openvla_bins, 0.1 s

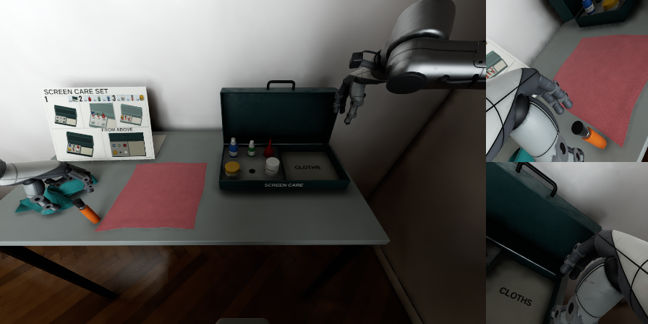R 296 -143 524, 0 74 67, 9 -67 74, 49, tips 13 18 134, 26 83 135, 7 83 135, -11 43 71. L -474 96 493, 0 74 67, -50 58 -65, 61, tips 12 -12 134, 26 -89 136, 7 -89 136, -11 -43 71. Base. Head 0 42. Camera 524, 0 -74 -67

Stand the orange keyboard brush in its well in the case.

128 128 128 128 128 128 119 128 128 128 128 128 128 128 128 128 128 128 128 129 134 133 128 128 128 150 128 128 128 128 128 128 128 128 128 128 128 128 128 128 128 128 128
